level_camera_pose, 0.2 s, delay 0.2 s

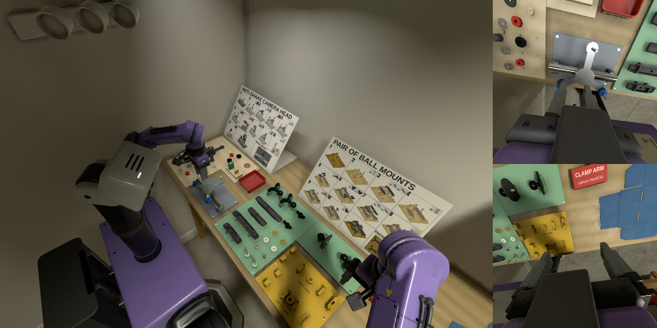R 261 583 152, 0 100 0, 61 0 -79, 94. L -196 676 634, 1 100 -1, 61 -1 -79, 31. Base. Camera 811, -1 70 71, 100 2 0
R565646288500600500561500421094 L451669408501600499561499421031 B500500500

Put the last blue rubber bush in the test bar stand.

L442675435500600500561500421031
